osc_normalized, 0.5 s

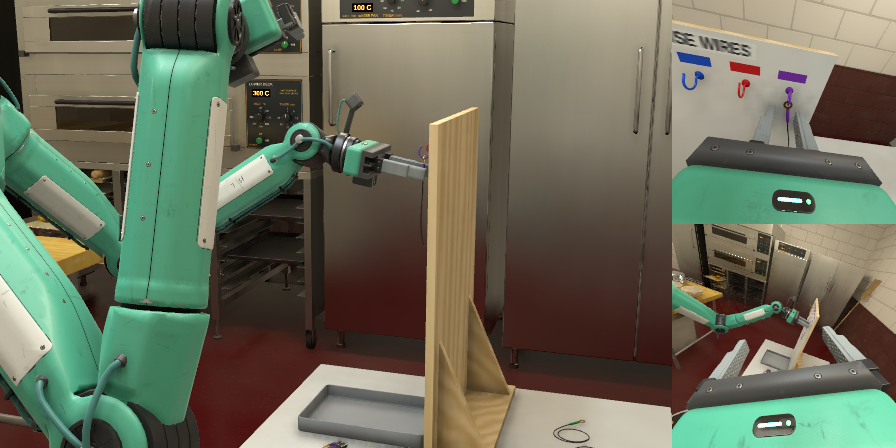R 434 -237 717, 44 89 -14, 84 -34 42, 110. L 804 110 515, 78 -60 -18, -61 -79 -1, 30. Camera 226 -1181 725, 31 93 -21, 95 -31 -1

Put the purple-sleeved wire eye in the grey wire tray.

[0.000, 0.000, 0.000, 0.000, 0.000, 0.000, -1.00, 0.001, 0.003, 0.005, 0.002, 0.002, 0.007, 1.00]
